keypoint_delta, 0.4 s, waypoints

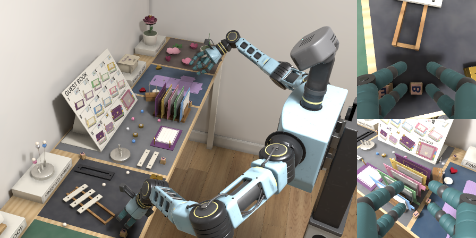R 120 936 1685, -78 59 -23, -28 0 96, 33, tips 19 -24 131, 19 24 131, -19 24 131, -19 -24 131. L -131 1110 932, -45 86 24, 48 0 88, 26, tips 19 22 131, 19 -21 131, -19 -22 131, -19 22 131. Base. Camera 1147, 3 59 81, 100 -4 0

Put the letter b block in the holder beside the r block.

R500500501499500504502501496t500500500i500500500m500500500r500500500 L500501500495499491504499508t500495500i500505500m500506500r500495500
